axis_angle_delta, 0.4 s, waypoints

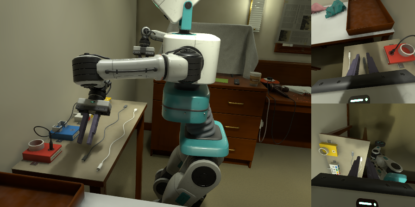R 312 -432 189, 1 31 -95, -100 2 0, 25. L 405 254 76, 2 70 -71, 100 -3 0, 26. Base. Camera 62 1032 527, 10 -94 -34, -99 -12 5

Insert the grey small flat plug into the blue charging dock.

right position: 0.0 0.0 0.0; rotation: -0.51 0.46 -0.73 0.1
left position: 0.0 0.0 -6.0; rotation: -0.21 0.27 -0.94 1.0
base: 0.0 0.0 0.0
